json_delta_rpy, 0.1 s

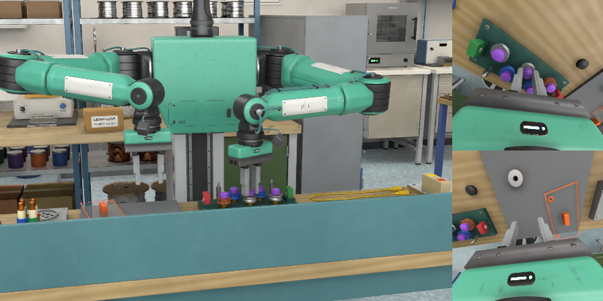R 563 -193 105, 0 0 -100, 6 -100 0, 44. L 544 62 58, 1 0 -100, 49 -87 0, 21. Base. Camera 1965 -222 500, -96 15 -23, 15 99 0

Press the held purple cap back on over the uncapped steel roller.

{"left": {"position": {"x": 0.5, "y": -0.3, "z": -0.2}, "grip": 0.33}}
